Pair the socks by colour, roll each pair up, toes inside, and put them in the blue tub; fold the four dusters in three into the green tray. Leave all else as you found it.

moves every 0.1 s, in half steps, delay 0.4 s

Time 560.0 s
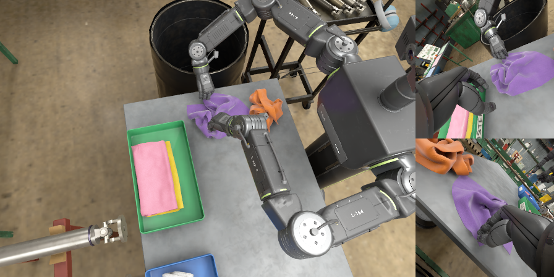C569 R515741391502600495537495407000t512531605i518540605m503542606r489540603l476544592e561662439 L526703334505600495569493428032t513483605i518439605m504438605r489438602l477436592e564650248

Rt501507497i499496498m501498499
Rt502514495i499493497m501496498
Rt502519492i498489495m501494497
Rt503519492
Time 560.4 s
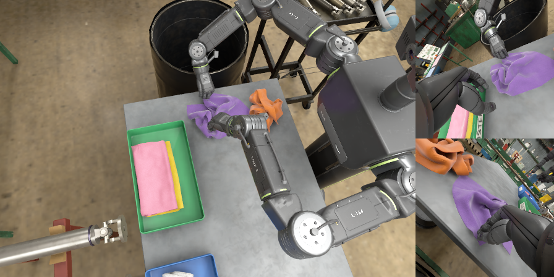C569 R515741391502600495537495407000t512533606i518541605m503539605r489538602l477540592e561662439 L526703334505600495569493428032t513483605i518439605m504438605r489438602l477436592e564650248

hold
hold
hold
Ri502487495
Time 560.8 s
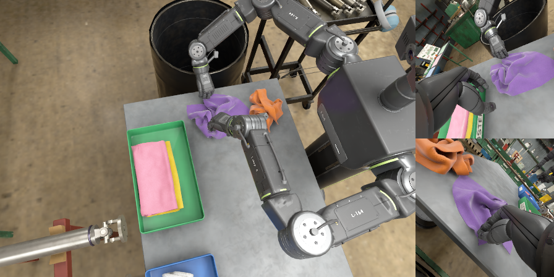C569 R515742391502600495537495407000t511536605i517542605m504538605r489538602l477540592e561663439 L526703335505600495569493428032t513483605i518439605m504438605r489438602l477436592e564650248

hold
R502502497
hold
hold
R503504499
hold
R503502499
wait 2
R502492497
R503480495
R503468492499502502500
R504460491499504502500
R505456489499510502500
